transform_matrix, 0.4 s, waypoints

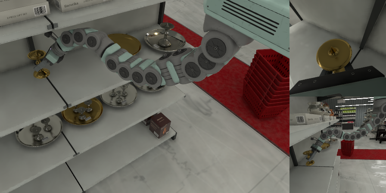R 823 367 102, 47 55 -69, 76 -65 0, 33. Base. Camera -244 626 882, 54 -49 -69, -62 -78 8
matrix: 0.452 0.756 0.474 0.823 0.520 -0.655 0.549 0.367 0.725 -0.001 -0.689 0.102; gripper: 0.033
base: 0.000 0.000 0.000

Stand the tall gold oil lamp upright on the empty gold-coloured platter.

matrix: 0.536 0.627 0.565 0.839 0.431 -0.779 0.455 0.228 0.726 0.000 -0.688 0.103; gripper: 0.000
